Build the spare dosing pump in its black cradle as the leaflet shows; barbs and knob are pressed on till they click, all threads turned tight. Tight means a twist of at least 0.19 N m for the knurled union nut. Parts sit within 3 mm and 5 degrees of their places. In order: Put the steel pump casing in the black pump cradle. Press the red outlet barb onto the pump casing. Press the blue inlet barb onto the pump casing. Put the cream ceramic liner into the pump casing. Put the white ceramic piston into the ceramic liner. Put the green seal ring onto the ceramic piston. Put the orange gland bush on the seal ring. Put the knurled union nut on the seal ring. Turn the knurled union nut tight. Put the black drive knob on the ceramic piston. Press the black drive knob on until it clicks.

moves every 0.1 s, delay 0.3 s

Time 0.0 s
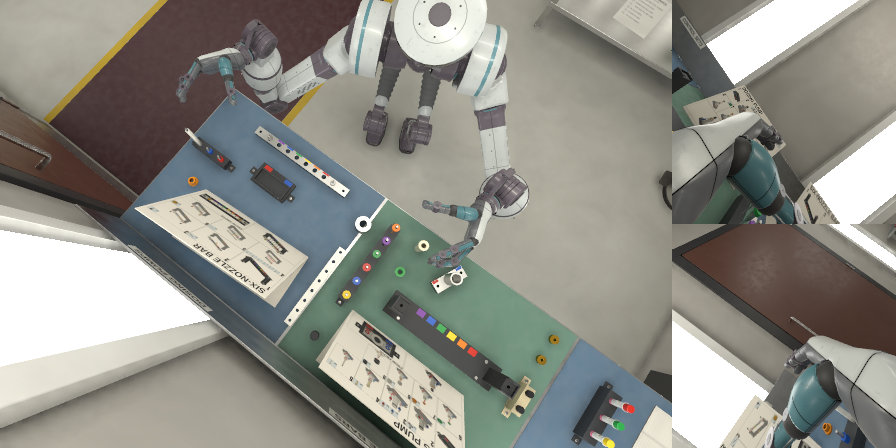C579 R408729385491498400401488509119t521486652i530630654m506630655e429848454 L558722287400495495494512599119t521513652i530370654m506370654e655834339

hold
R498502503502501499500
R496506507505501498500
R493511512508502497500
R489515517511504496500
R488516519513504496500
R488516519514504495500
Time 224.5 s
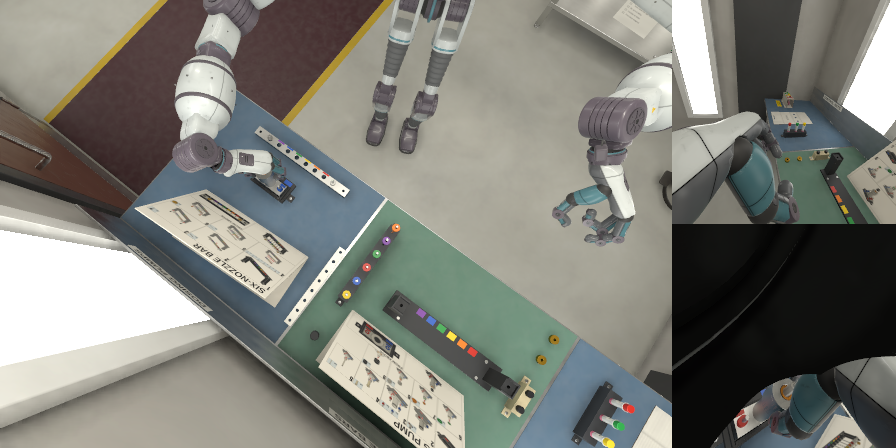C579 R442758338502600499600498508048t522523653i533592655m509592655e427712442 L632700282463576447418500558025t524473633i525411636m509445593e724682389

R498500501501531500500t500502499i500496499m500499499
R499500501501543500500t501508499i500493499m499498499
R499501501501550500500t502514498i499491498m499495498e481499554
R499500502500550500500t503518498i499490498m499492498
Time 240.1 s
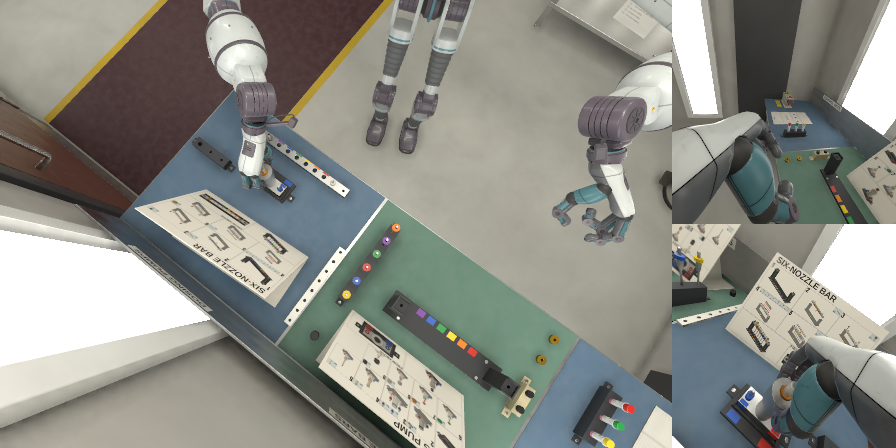C579 R442759339502600500449501414043t519524653i534589654m509587654e417711473 L631700282463576447418500558025t524473633i525411636m509445593e724682389

R504500497502526501500t503507499i499497499m500498499e516512470
R504500497501513501500t500499500i501500500m500499500
R503500497500497501500i500501500m501500500
R503501498500482500500t501499500m501500500
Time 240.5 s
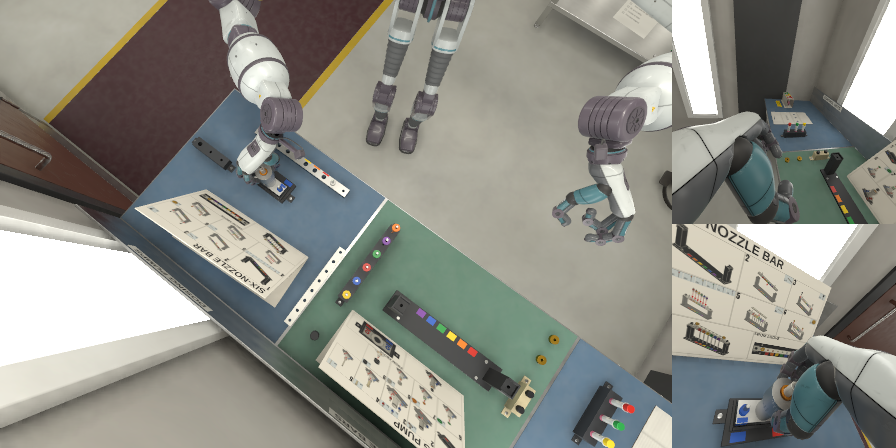C579 R442759339502600499408502461043t519525653i534589654m509587654e425722458 L632700282463576447418500558025t524473633i525411636m509445593e724682389

R502501499500468500500t501500500i500501500
R501501500500458500500t501498500i500502500m500500499
R500501500499453499500t501496500i500504500m500504499e479473538
R500500500499451498500t501497500i500504500m500505500
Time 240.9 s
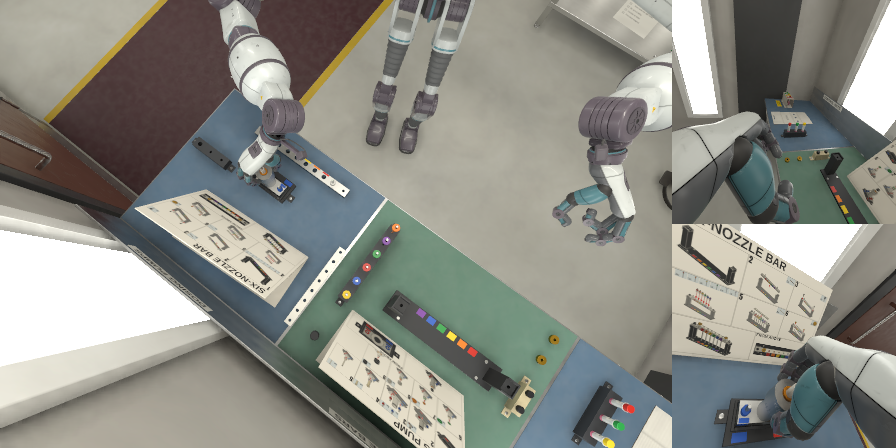C579 R443759338501600500413501450047t519523653i534590654m509591654e425721457 L632700282463576447418500558025t524473633i525411636m509445593e724682389

R499499501498455499500t501499500
R498499500498460499500t501501500e489476518
R498500500499462498500t501501500
R498499499499463498500i499500500
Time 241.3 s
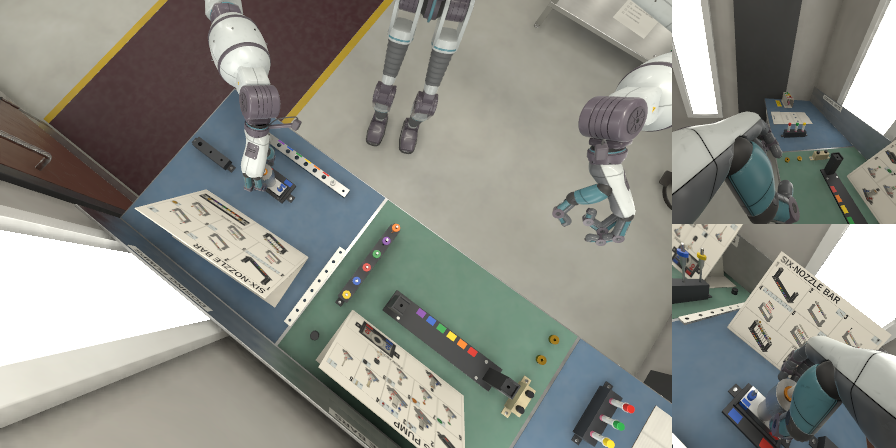C579 R443759338500600501465501406055t520520653i534594655m509595654e417711471 L632700282463576447418500558025t524473633i525411636m509445593e724682389

R499500500499464498500
R499499500499465499500
R499500499499464499500
R500500499500463499500
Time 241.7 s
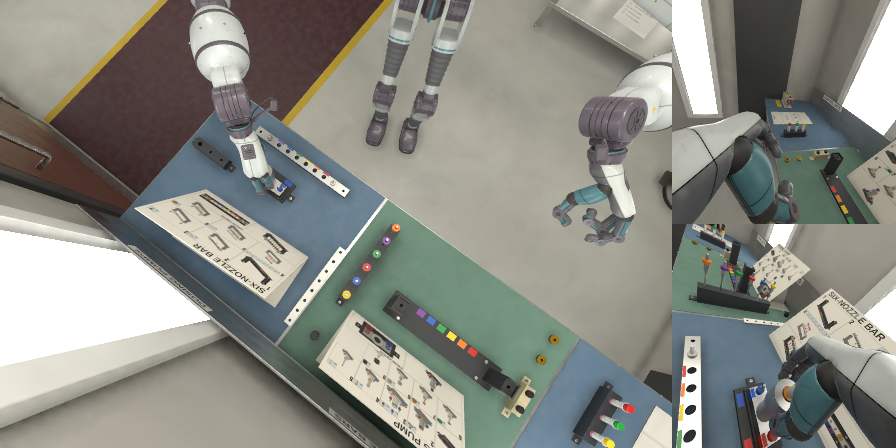C579 R443759339500600500521500402054t521520653i534595655m509596654e414704475 L632700282463576447418500558025t524473633i525411636m509445593e724682389

R500500499500460499500
R500500499500456500500
R500500499501453500500
R501499499501452500500t500501500e518500446
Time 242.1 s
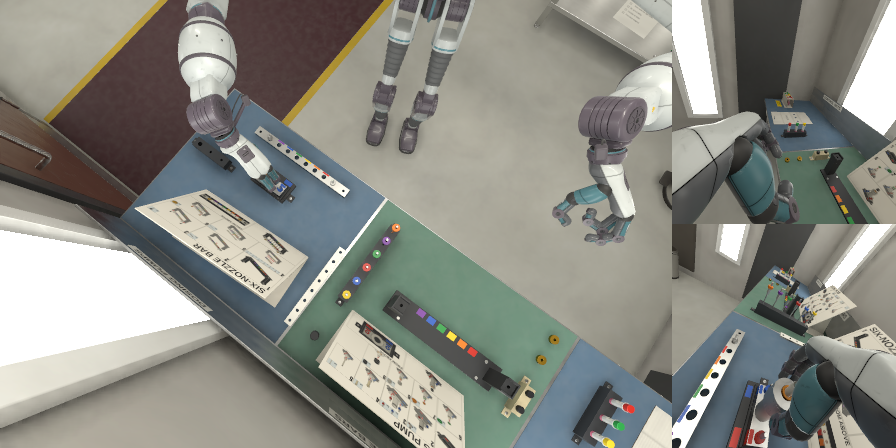C579 R442759339501600499568499427054t521520653i533595654m509596654e416707468 L632700282463576447418500558025t524473633i525411636m509445593e724682389

R502499499501456500500t500504500i500496500m500496500
R501499499501463500500t500505500i500495500
R501500500501477501500t500505500m500496500
R500499500501493501500t500499500i500499500m500496500
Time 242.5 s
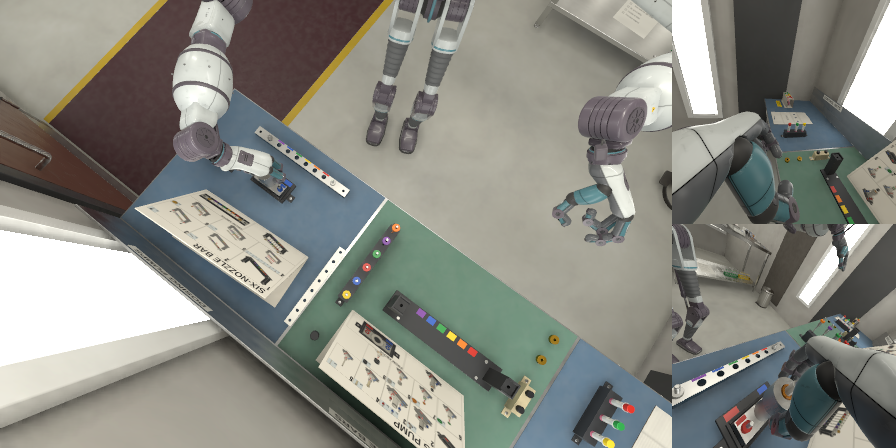C579 R442759338502600498599498487054t521521653i533595654m509595654e422710450 L632700282463576447418500558025t524473633i525411636m509445593e724682389

R500500501502509500500i500501500m500496500
R500500501502521500500m500496500
R499500502501534500500m500496500e484501537
R499500501500547500500t501502500m500501500
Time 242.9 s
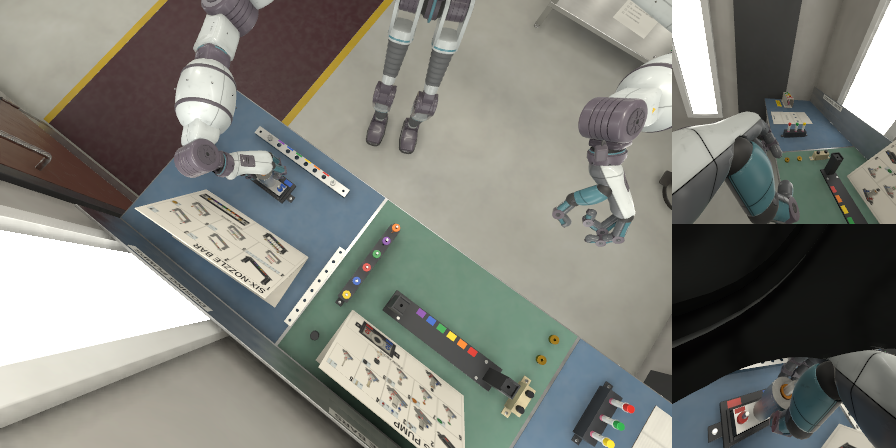C579 R442759338502600499599499511048t521523653i533592655m509590654e427709439 L632700282463576447418500558025t524473633i525411636m509445593e724682389

R499500502500550500500t501508499i500497499m500498499
R500499502500547500500t501513498i500494499m500495498
R501499501499544499500t501516498i500492499m499492498
R501500500499540499500t502514498e489487535
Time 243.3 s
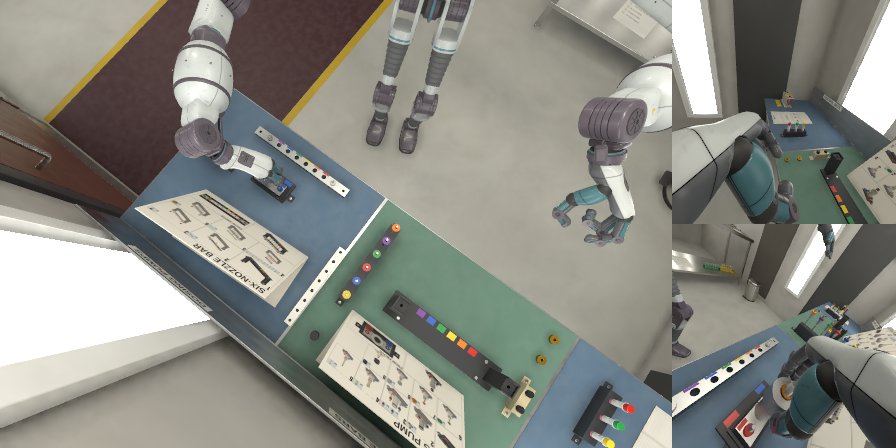C579 R442760338500600501590500457048t521522653i533592655m509588654e421709453 L632700282462576447418500558025t524473633i525411636m509445593e724682389

R501499500499537500500t503515498m500491498
R501500501499536500500i499494499m500492498e496495520
R502500501499536500500
R502500500500535500500
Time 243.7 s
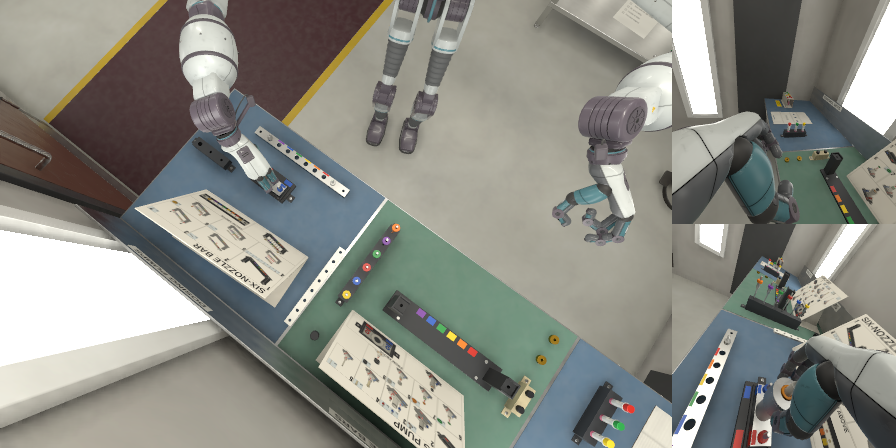C579 R442759338501600501548500412044t520524653i534589654m509588654e416706469 L632700282462576447418500558025t524473633i525411636m509445593e724682389

R502500500500536500500
R502500500500538500500
R503500499500541501500
R503500499501545501500
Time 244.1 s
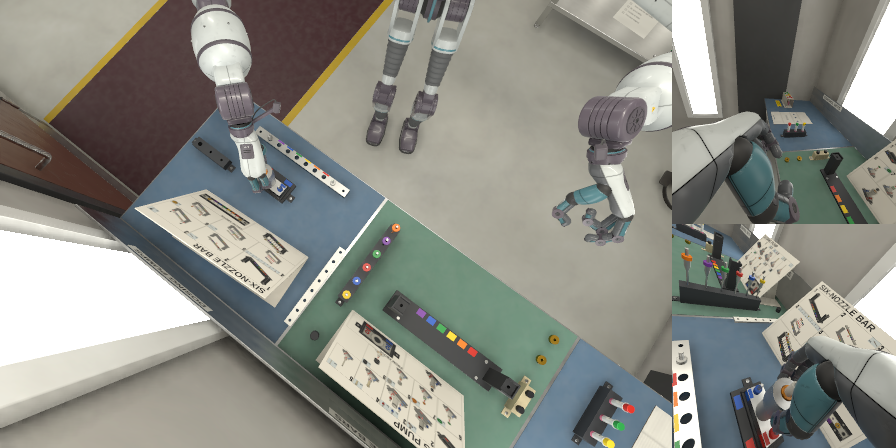C579 R442759339502600501497501400044t520524653i534589654m509587654e414705475 L632700282463576447418500558025t524473633i525411636m509445593e724682389

R503500499501550501500
R503500498501549501500
R503500498501542501500e520522459
R503500498501531501500t503509499i500497500m500496499
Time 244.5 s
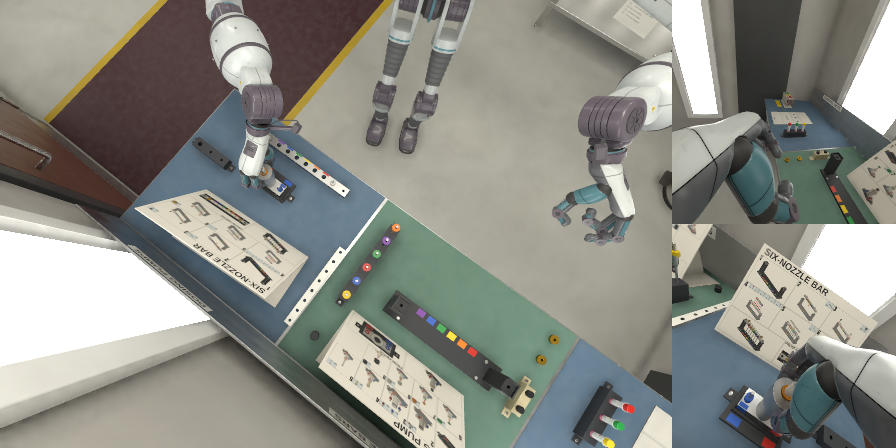C579 R442759339502600500438501421044t520524653i534589654m509588654e417711470 L632700282463576447418500558025t524473633i525411636m509445593e724682389

R503500498501517501500t501501500i500499500m500499500
R503499498501502501500t501499500i500501500m500501500
R502500498501487500500
R501500499500472500500t501499500i500501500
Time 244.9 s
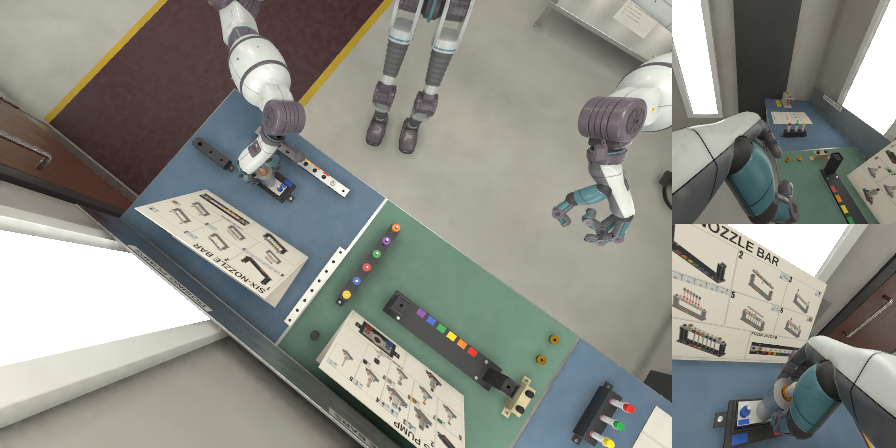C579 R442759339502600499406501465045t519524653i534590654m509588654e425721456 L632700282463576447418500558025t524473633i525411636m509445593e724682389

R500500500500460500500t500499500i500502500m500500499e481478535
R500500501499454499500t500495500i500504500m500502499
R500499501499452499500t500495500m500503500
R499500501498454499500
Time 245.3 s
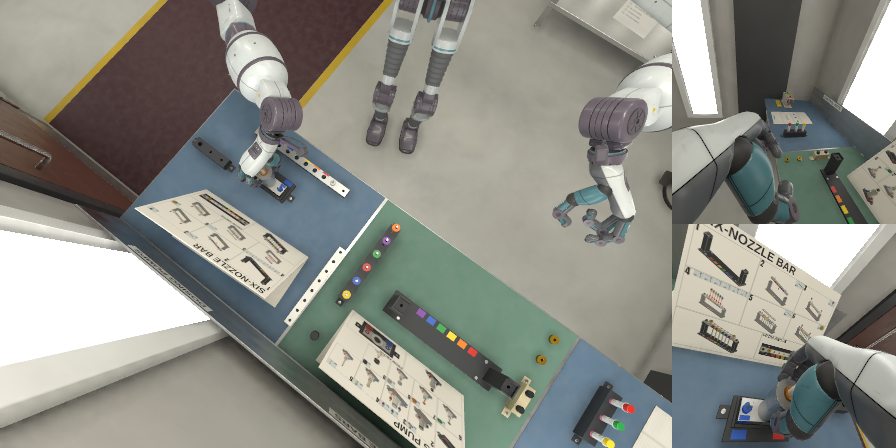C579 R443760338501600500419501441048t520523653i534591654m508591655e423719459 L632700282462576447418500558025t524473633i525411636m509445593e724682389

R498499500498458498500t500499500m500501500e488474520
R498500500499462498500t501502500m500502500
R498499500499464499500
R499500500499465499500i500501500
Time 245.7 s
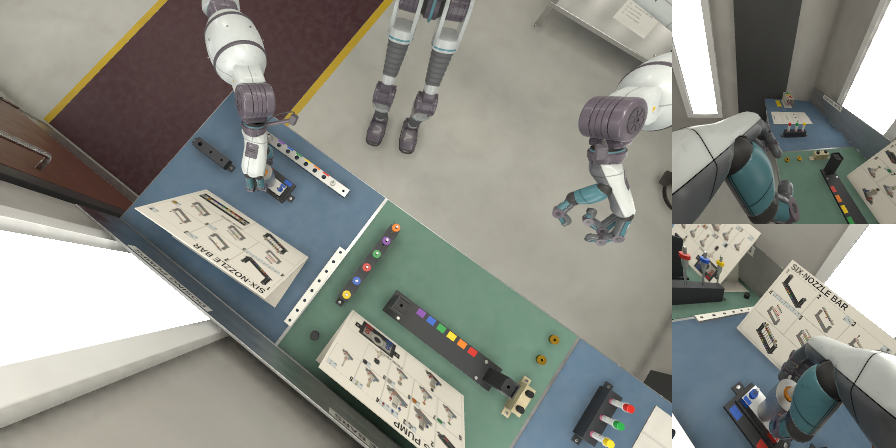C579 R443759339500600501475501403056t519518653i534594654m508594655e416709473 L632700282462576447418500558025t524473633i525411636m509445593e724682390

R498499500499465499500t501501500
R499500499499464498500t501501500m501500500
R499500499500464499500
R500500499500462499500
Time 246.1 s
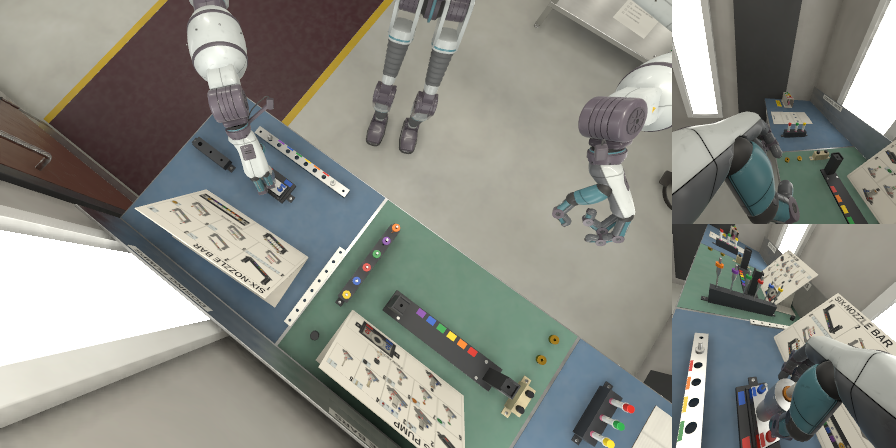C579 R443759339500600500528500404055t520520653i534595654m508595654e414703474 L632700282463576447418500558025t524473633i525411636m509445593e724682389

R500500499500457499500
R500500499500454500500e513506454
R501500499500453500500
R501499499501454500500t500503500i500498500m500497500
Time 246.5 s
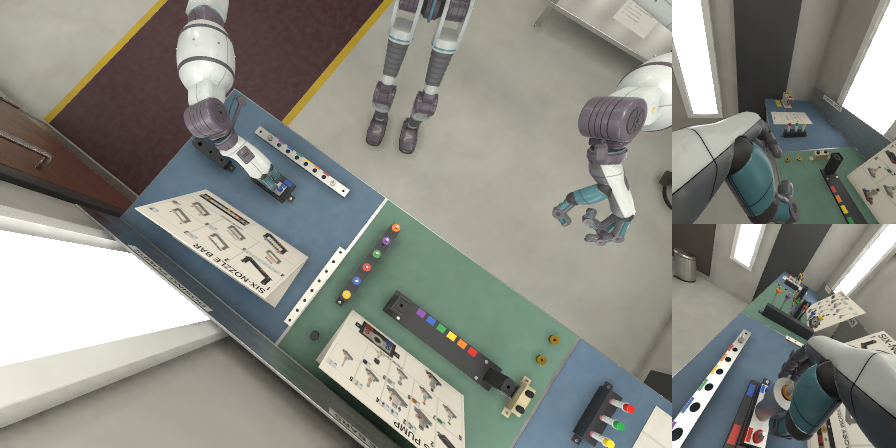C579 R442759339501600499575499434055t521520653i534595654m509595654e417707466 L632700282463576447418500558025t524473633i525411636m509445593e724682389

R501498499501459500500t500505500i500495500m500495500
R501498500501470501500t500505500
R500500500502487501500t500505500i500496500m500495500
R500500501502499501500t500499500i500501500m500495500
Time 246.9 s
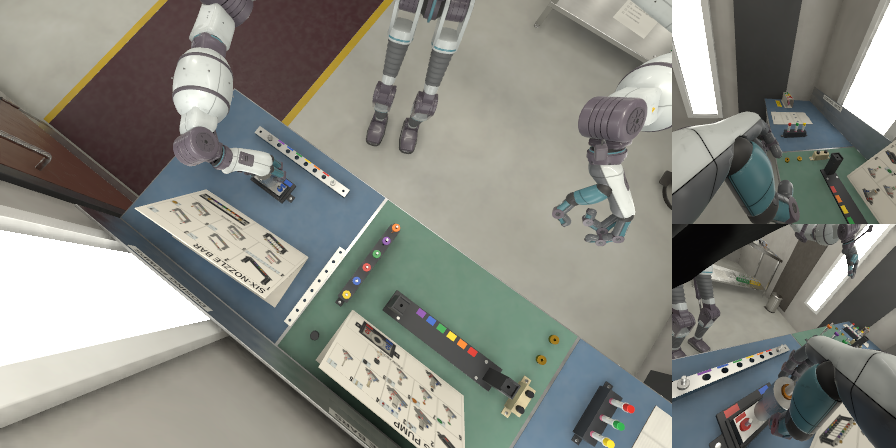C579 R442759338502600498600498495052t521521653i534594654m509594654e423709447 L632700282463576447418500558025t524473633i525411636m509445593e724682389

Rt500499500m500499500
Rt501506499i500497500m500499499
R499500500500500500500t501513498i499494499m499496498
Rt502517497i499492499m499493498
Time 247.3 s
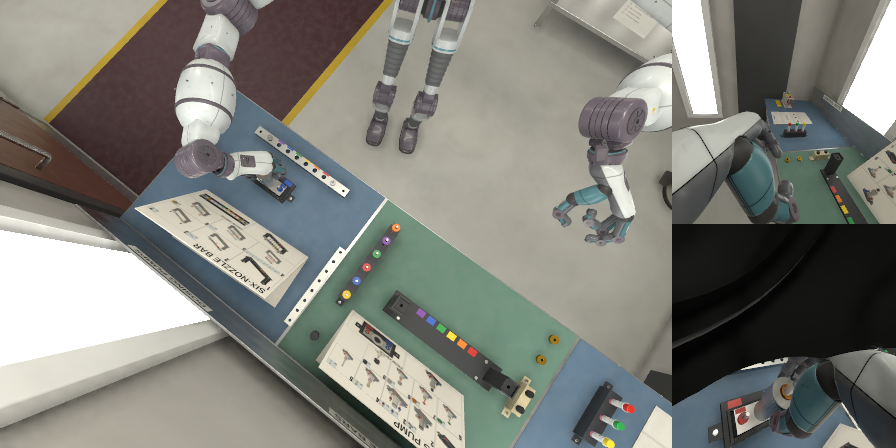C579 R443759338501600500599499512047t521523654i534592655m509589655e427708439 L632700282463576447418500558025t524473633i525411636m509445593e724682389

R500500500500504500500
R500500500500515500500t502515497i499492498m500492498e493499516
R500500501500529500500
R500500501500542500500
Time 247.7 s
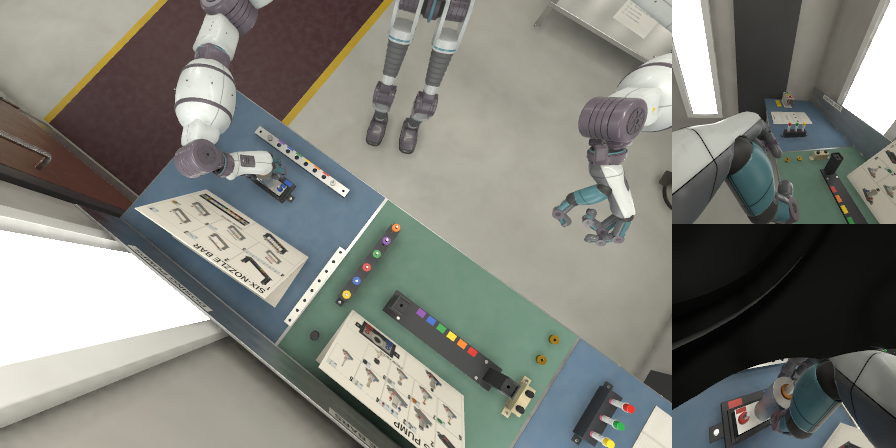C579 R442759338501600500599499512044t521525653i534591655m509589654e427708439 L632700282463576447418500558025t524473633i525411636m509445593e724682389

R500500501500549499500e480498553
R500500501500549499500
R501500501500546499500
R501500501499541500500
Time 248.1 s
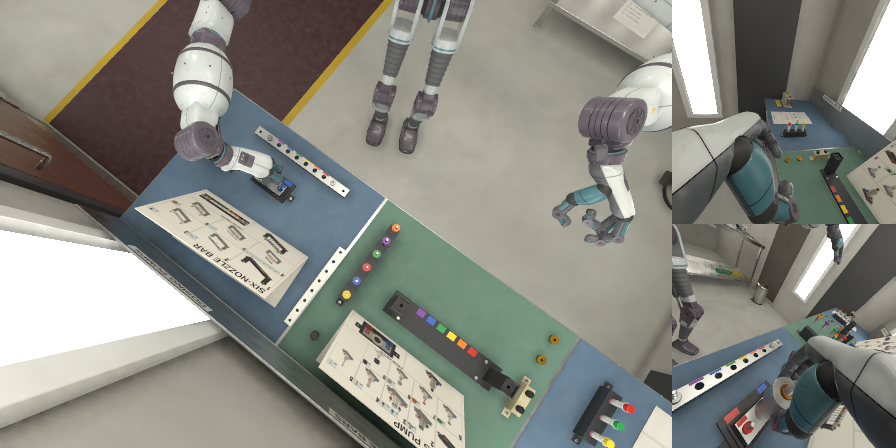C579 R442760338500600501593500464044t521525653i534590654m509588654e422709450 L632700282462576447418500558025t524473633i525411636m509445593e724682389

R502500501499537500500
R502500501499536500500
R502500500499536500500
R502500500500535500500
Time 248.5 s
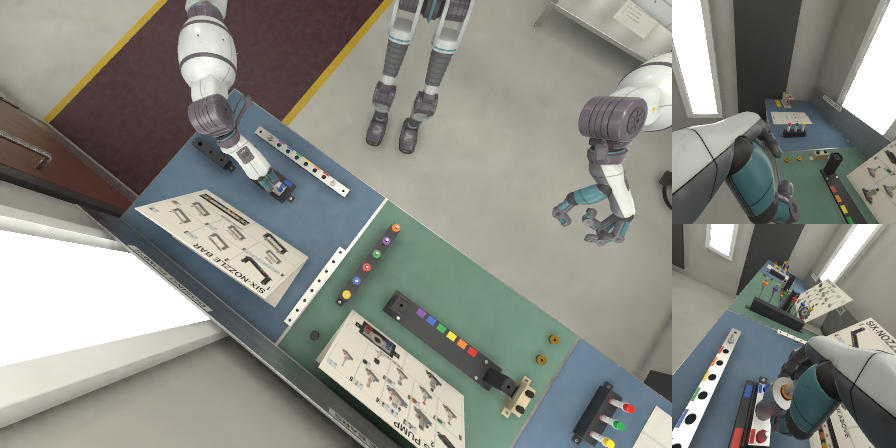C579 R442760338501600501552500415044t520525653i533590654m509588654e415705468 L632700282462576447418500558025t524473633i525411636m509445593e724682389

R502500500500535500500
R503500500500537500500
R503500499500540500500
R503500499501543501500
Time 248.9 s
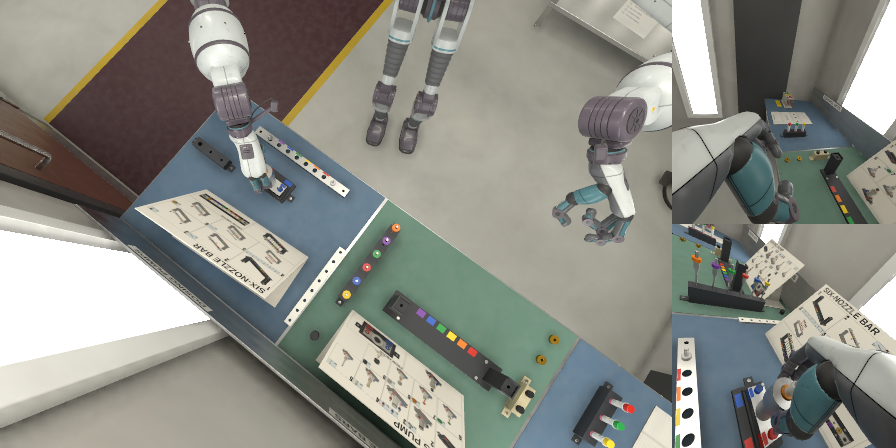C579 R442760339501600500502500400044t520524653i533590654m509587654e414703475 L632700282463576447418500558025t524473633i525411636m509445593e724682389

R503500498501548501500
R503500498501551501500t505517498i499494500m500494499
R504500498501545501500
R504500497502536501500t504513498i500495499m500496499
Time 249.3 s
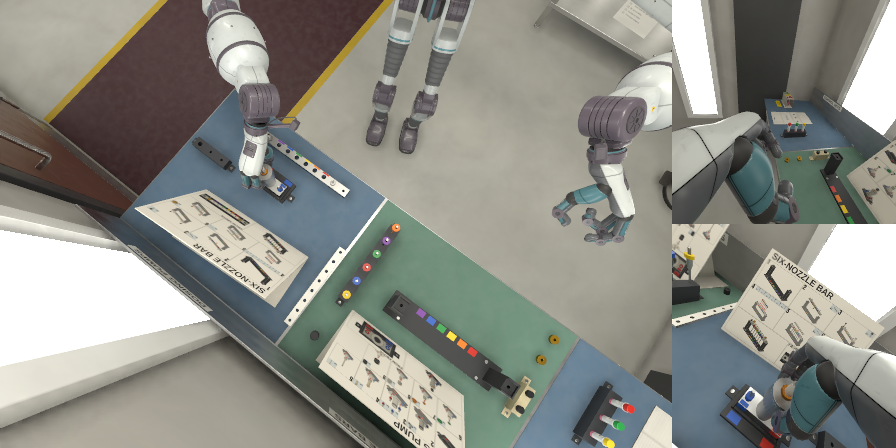C579 R442760339502600500445501417044t519525653i533589654m509588654e416708472 L632700282463576447418500558025t524473633i525411636m509445593e724682389

R503500497502522501500t501504499i500498499m500498499
Rt500499499i500500499m500499499
R502500498501492500500t501498500m500499500
R502500498500478500500i500501500m501500500e489487518
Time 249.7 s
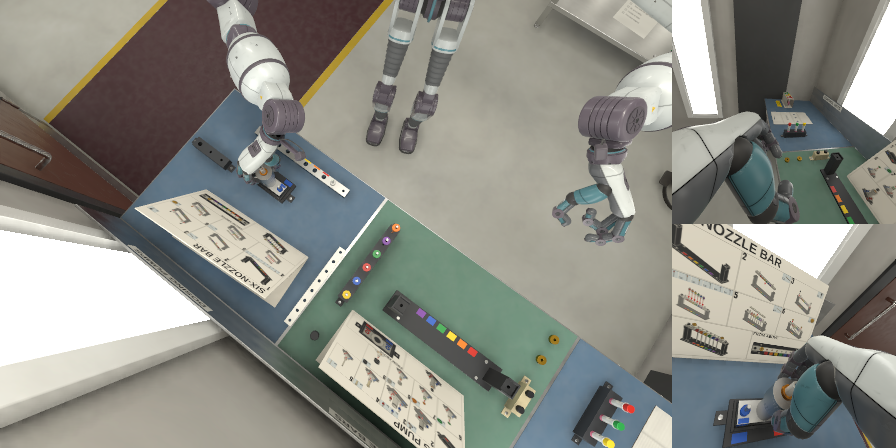C579 R442759339502600499407501463044t518525653i533590654m508589654e424719457 L632700282463576447418500558025t524473633i525411636m509445593e724682389

R501501500500465500500t501499500
R500500501499456499500t501497500i500504500m500501499
R499501502499452499500t500497500i500502500m500501499
R499499501498452499500m500502499e484474532
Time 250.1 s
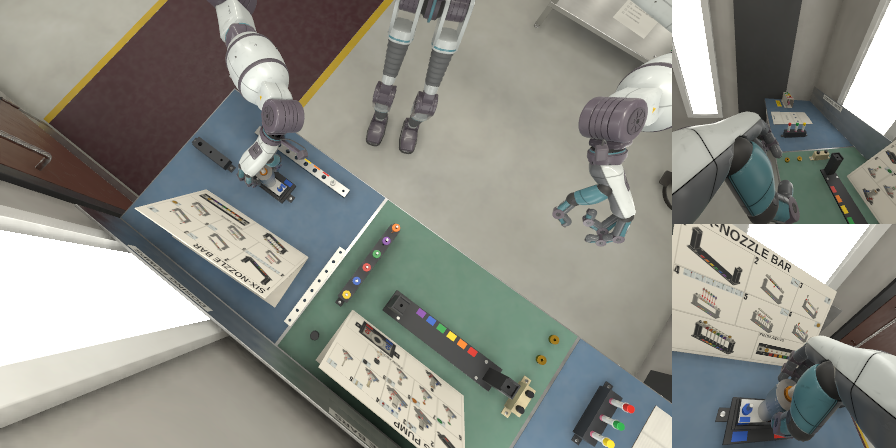C579 R443759338501600500416501447048t518522653i533591654m509591655e423718458 L632700282463576447418500558025t524473633i525411636m509445593e724682389

R499499500498456499500t500499500i500499500m500501500
R499500500499461499500m500501500e491478514
R498499500499463499500t501501500i500501500m500502500
R497499500499464498500t502501501i500502501m500502501
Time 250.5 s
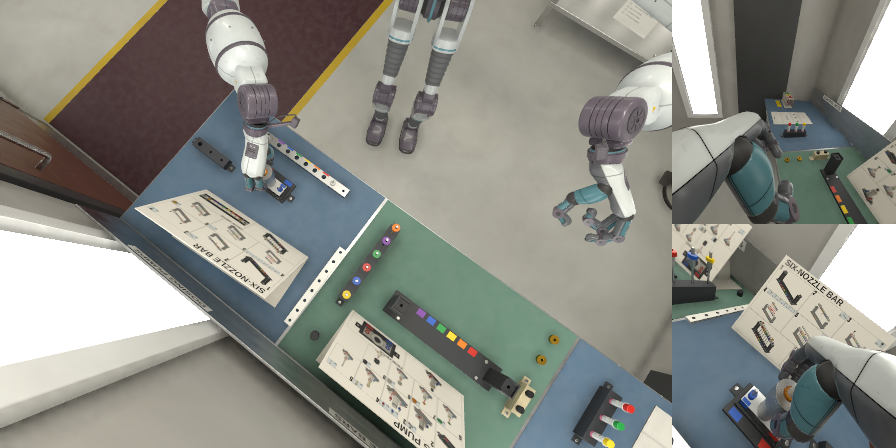C579 R443760339500600501469501405053t519520653i533593654m509592653e416708472 L632700282463576447418500558025t524473633i525411636m509445593e724682389

R499501500499465498500
R499500499499466499500t502500500
R499500499500465499500t501500500
R499500499500464499500
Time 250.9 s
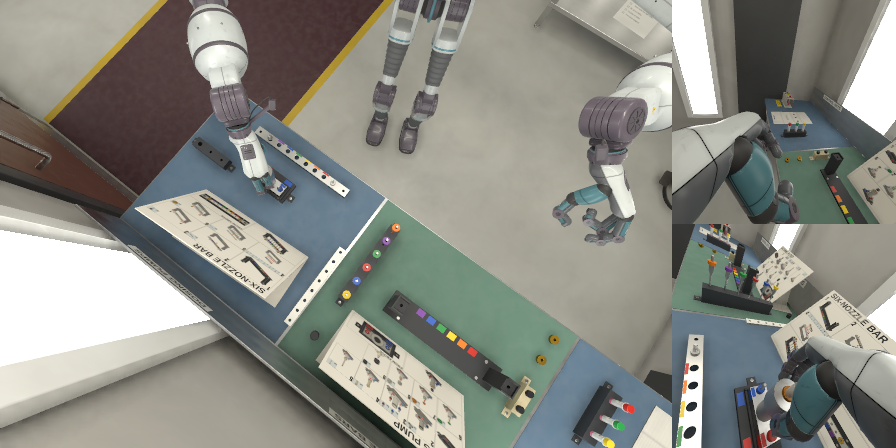C579 R443760339501600500524500403054t520520653i533594654m509595654e413702475 L632700282463576447418500558025t524473633i525411636m509445593e724682389

R500500499500460499500
R500500500500456500500i500501500
R501500499500453500500e515506452
R501500499501452500500t500502500i500499500m500499500
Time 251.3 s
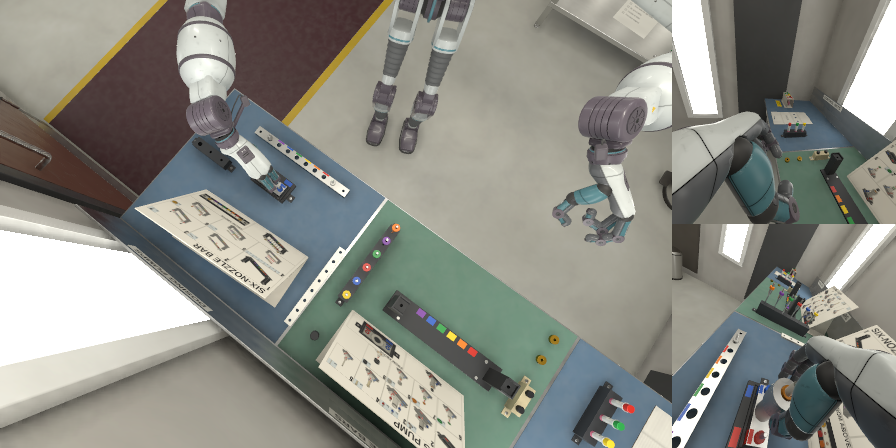C579 R442760338501600499569499428054t521520653i533595655m509595655e415705468 L632700282463576447418500558025t524473633i525411636m509445593e724682389

R501499499501457500500t500505500i500495500m500495500
R501499499501464500500t500505500
R500499500501478501500t500505500i500495500m500495500
R500500501501494501500t500499500i500499500m500495500
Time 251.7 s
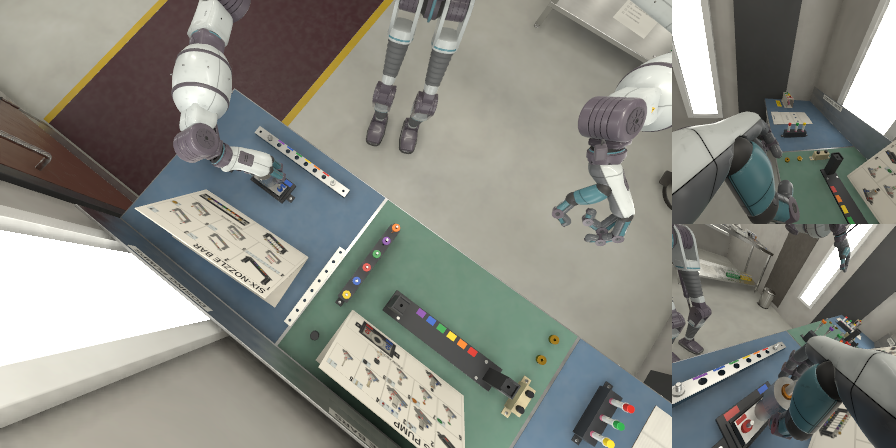C579 R442760338502600499599498488053t521521653i533594655m509594655e422708449 L632700282463576447418500558025t524473633i525411636m509445593e724682389

Rm500495500
R500500501t500502500i500498500m500499500
Rt501510499i500496499m500498499
Rt501515498i500493499m500495498
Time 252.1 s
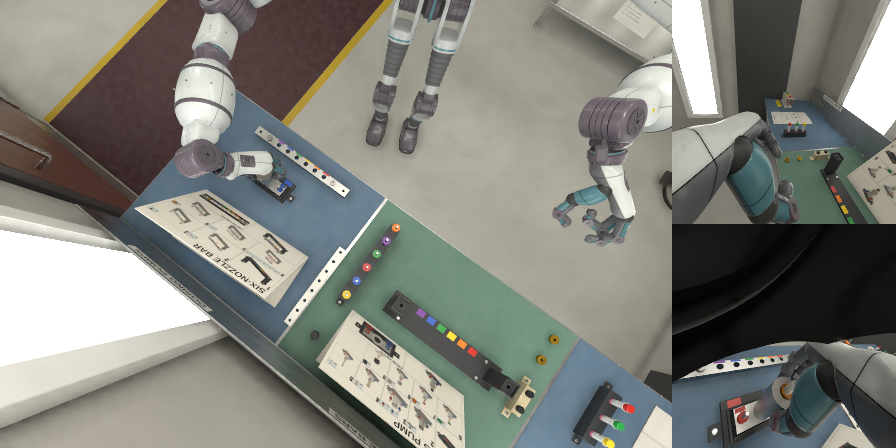C579 R442760338502600499599499512047t521523654i533592655m509588655e426708439 L632700282463576447418500558025t524473633i525411636m509445593e724682389

Rt501517496i499491498m500493497
Rt501516497
R500500501t501516497i499490498m500492498
hold
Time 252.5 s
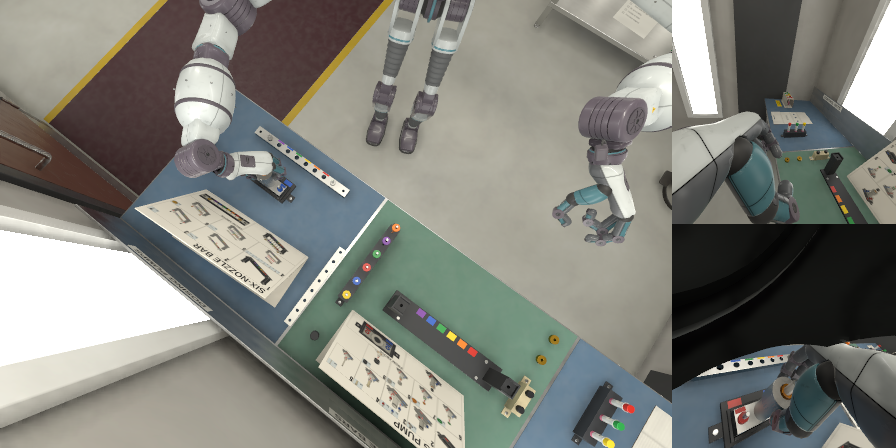C579 R442760338501600499599499512043t521525653i534591655m509588654e426708439 L632700282463576447418500558025t524473633i525411636m509445593e724682389

hold
R500500501501511500500t502520496i499489498m500491497
R499500502501523500500t503532491i498483496m500485495e489499524
R499500502500528500500t505537489i498481496m499483494
R500500502500528500500t506537489
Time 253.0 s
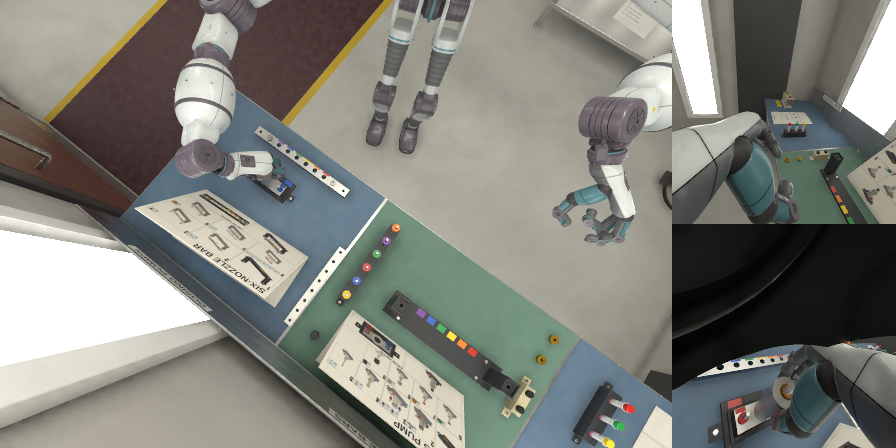C579 R442760338501600499599499512043t521525653i534590655m509587654e426708439 L632700282463576447418500558025t524473633i525411636m509445593e724682389

R500500502500528499500
R500500501500528500500i497481495m500483494
R500500501500528500500
R501500501499528500500e490492530
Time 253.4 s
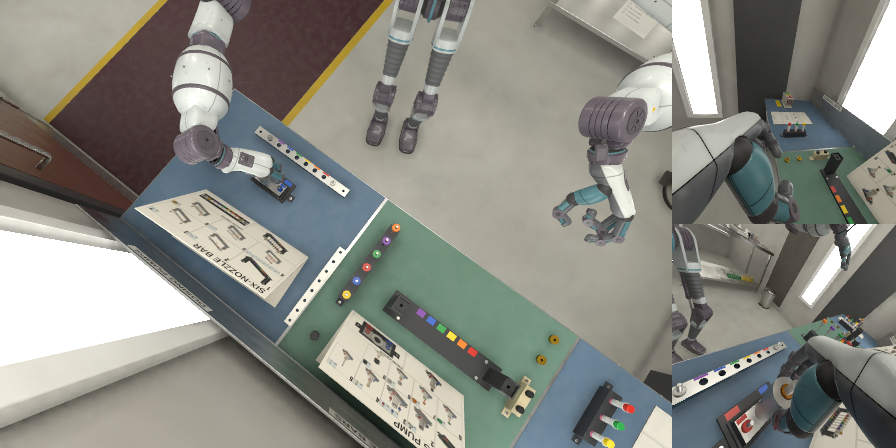C579 R442760338501600501597499476041t519526653i534589655m508587654e422708450 L632700282462576447418500558025t524473633i525411636m509445593e724682389

R501500501499528500500
R501500501500528500500
R502500501500528499500
R502500501500528500500t507537488
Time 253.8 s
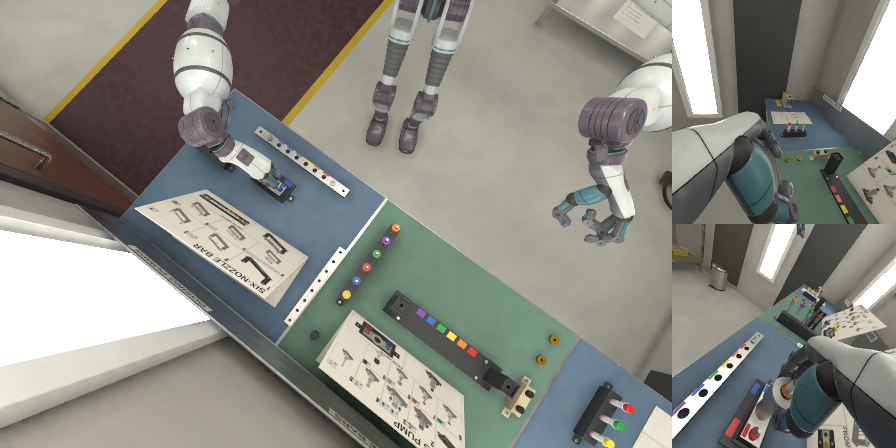C579 R442760338501600501579500438041t519526653i534589655m508586654e417706462 L632700282462576447418500558025t524473633i525411636m509445593e724682389

R502500501500528500500
R502500501500528500500
R503500500500528500500
R503500500500528500500
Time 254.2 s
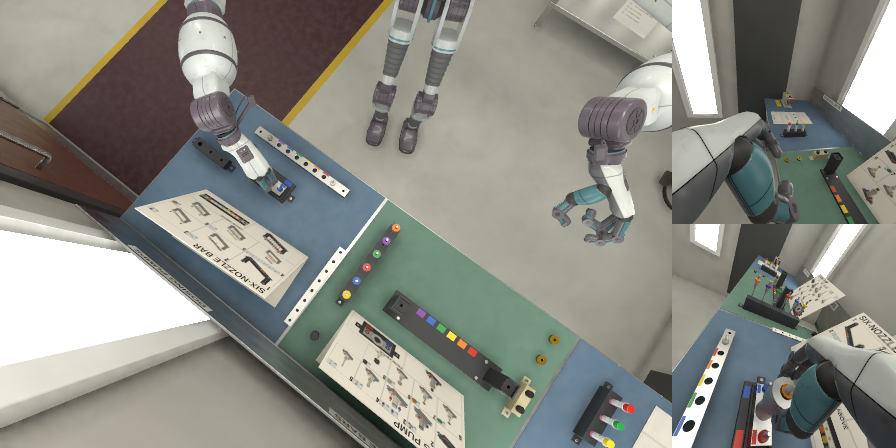C579 R442760339501600501547500412041t519526653i534589654m508586654e414703471 L632700282462576447418500558025t524473633i525411636m509445593e724682389

R503500500500528500500t508538489e499499501
R503500499501527500500
R503500499501520501500
R503500499500513501500
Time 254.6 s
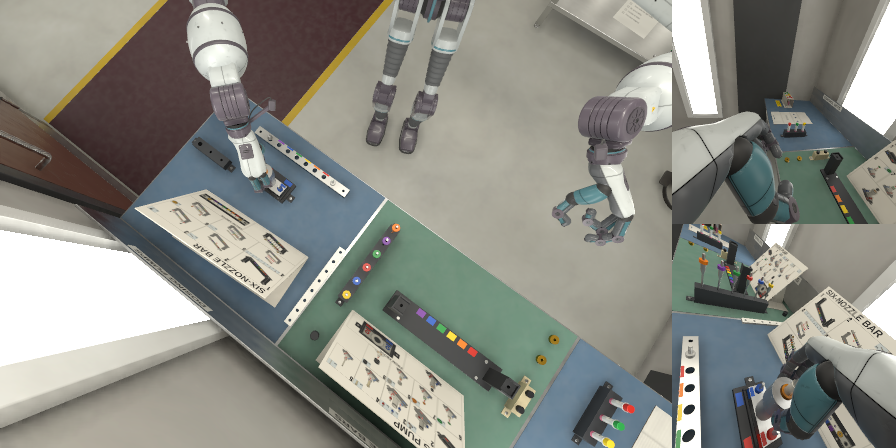C579 R442760339502600500508500400041t519526653i534589654m508586654e413701476 L632700282463576447418500558025t524473633i525411636m509445593e724682389

R500500499500495499500
hold
R501500499 L500501500
hold
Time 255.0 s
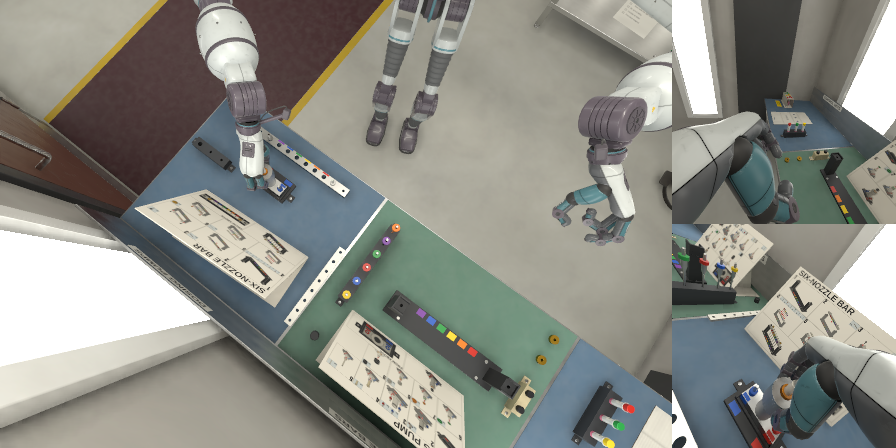C579 R442760339501600500477500403041t520526653i534589654m508586654e414702475 L632700282463576447418500558025t524473633i525411636m509445593e724682389

hold
R505499498500506500500
R507499498500511500500i498481495m500486495
R506499498500508500500
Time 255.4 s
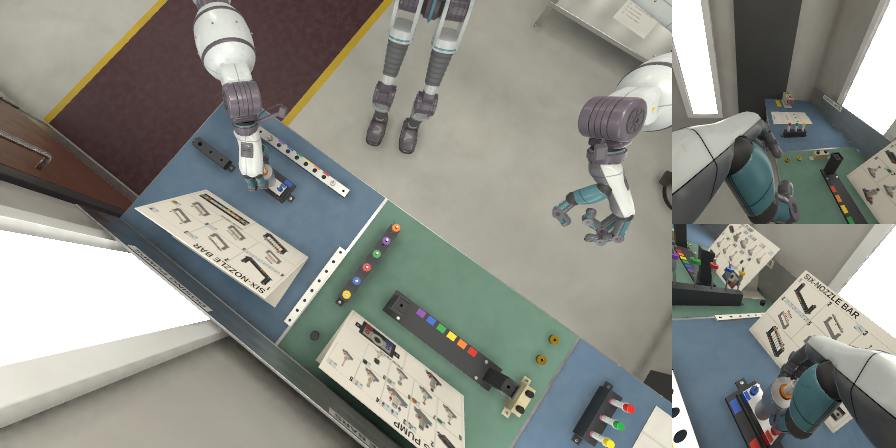C579 R441760339502600500485500401041t522525653i534589654m508585654e413702476 L632700282463576447418500558025t524473633i525411636m509445593e724682389

hold
R505499498
hold
hold
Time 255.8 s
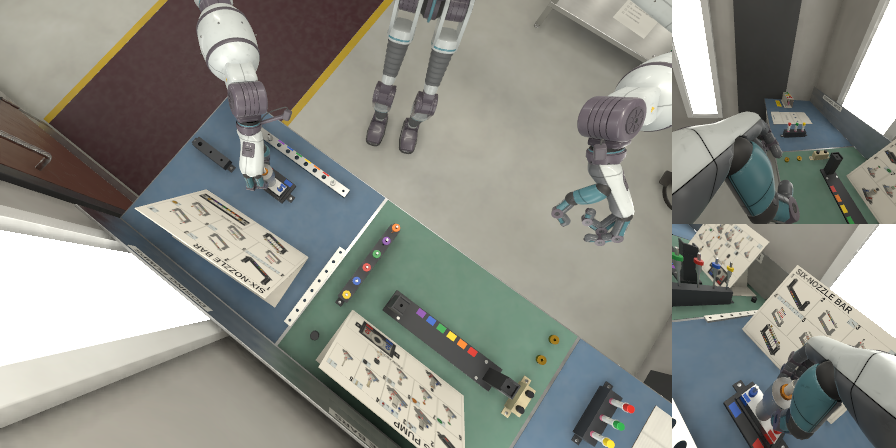C579 R442760339502600500475500403041t520525653i534589654m508586654e414703475 L631700282463576447418500558025t524473633i525411636m509445593e724682389

hold
R504500499500506500500
R505500499500511500500
R505500498500508499500
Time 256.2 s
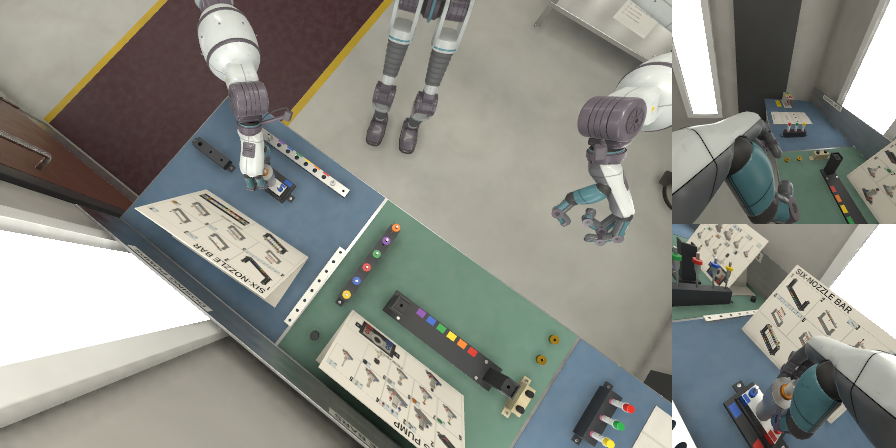C579 R442759339502600500475500403041t520525653i534589654m508586654e414703474 L631700282463576447418500558025t524473633i525411636m509445593e724682389

hold
hold
R504500499500506500500
R504500498501511500500t510538488m500484495
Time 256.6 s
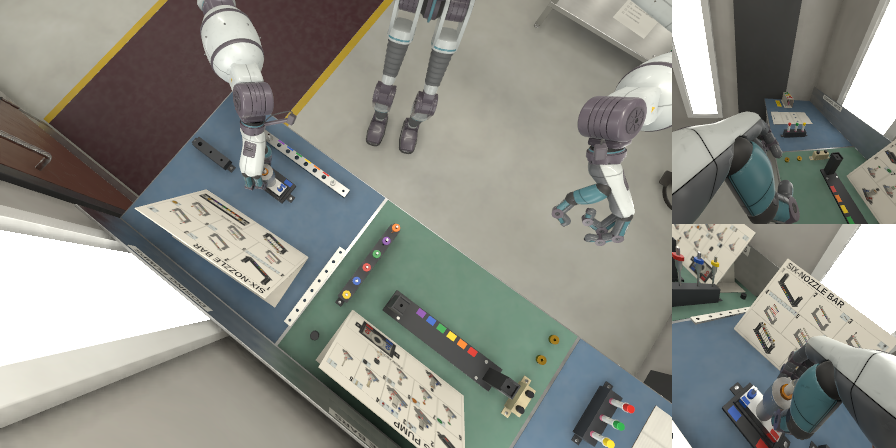C579 R442759339502600500465500406041t519526653i534589654m508586654e414704473 L631700282463576447418500558025t524473633i525411636m509445593e724682389

R505500498500508500500
hold
hold
R504500498
